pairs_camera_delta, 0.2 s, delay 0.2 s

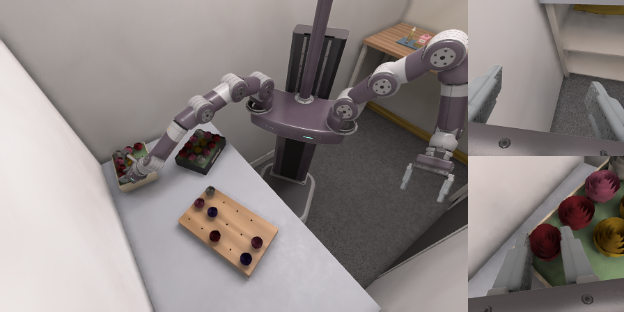R -482 87 1037, -77 28 57, 19 -76 62, 33. L 641 124 805, -34 94 9, -60 -29 74, 94. Base. Camera 904, -5 -64 -77

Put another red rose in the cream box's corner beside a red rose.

R: position x=+0 y=-6 z=-8 rotation rx=-0.4 ry=+0.0 rz=+0.0 grip=+10 | L: position x=+0 y=+0 z=+0 rotation rx=-0.1 ry=+0.0 rz=+0.0
